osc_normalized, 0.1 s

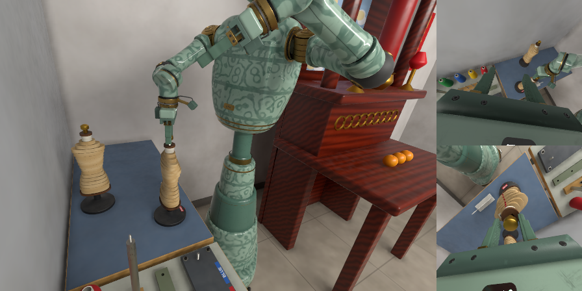R 451 -12 1159, -1 0 -100, 67 74 -1, 38. L 537 245 1453, 48 -59 -64, -77 -63 1, 58. Base. Camera 888 606 1485, -69 -60 -42, -68 73 8

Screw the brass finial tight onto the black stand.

[0.001, 0.001, 0.003, 0.000, 0.002, 0.316, 0.31, 0.000, 0.000, 0.000, 0.000, 0.000, 0.000, -0.06, 0.000, 0.000, 0.000]
